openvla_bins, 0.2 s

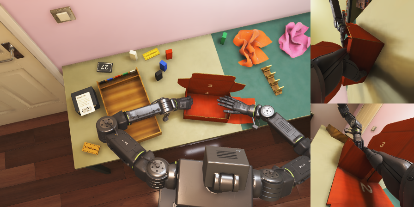R 383 40 1481, -52 17 84, -77 -52 -38, 25, tips 47 87 62, 22 121 81, 3 129 86, -14 121 82, -33 103 71. L 163 -5 1496, 14 -24 96, -99 -11 12, 4, tips 9 -31 103, 18 -47 104, 3 -47 104, -11 -47 101, -23 -48 92. Base. Camera 1448, -5 -31 -95

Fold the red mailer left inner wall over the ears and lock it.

128 128 128 128 128 128 82 129 128 127 128 128 128 128 128 128 128 128 128 128 128 128 127 128 128 129 127 128 0 128 128 128 128 128 128 128 128 128 128 128 128 129 129 127 128 128 128
